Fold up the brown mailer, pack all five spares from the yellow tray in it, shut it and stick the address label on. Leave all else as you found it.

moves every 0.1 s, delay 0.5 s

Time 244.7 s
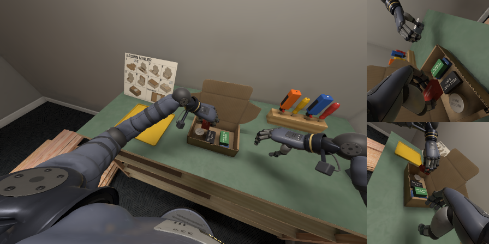C549 R584614313489598513436483575049t515514624i521579625m504579626r488579621l473582609e622599219 L531619350515591538405503530034t514479624i521430625m504429625r488437621l473432609e431603318 E519549

L500510499508500497500
L500521498515500495500
L498531497511500497500
L498534498504500499500
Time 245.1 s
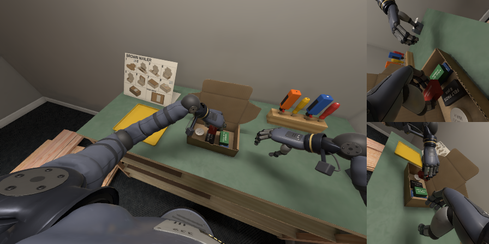C549 R584614313489598513436482575049t515514624i521579625m504579626r488579621l473582609e622599219 L537622347515591538404503529034t514479624i521430625m504429625r488437621l473432609e438606317 E519549

L499527500
L500515500
L501506499
L500502499
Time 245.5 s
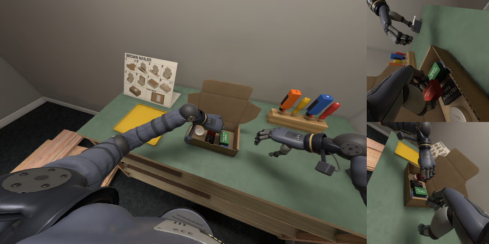C549 R584614313488598513436482575049t515514624i521579625m504579626r488579621l473582609e622599219 L537628347519585550405504530034t514478624i521430625m504429625r488437621l473432609e434609313 E519549

hold
hold
Rt500505500i500496500m500495500r500496500l500496500 Lt502485497i499509498m500505499
Rt500506500i500495500r500495500 Lt501495499i500503499m500502499
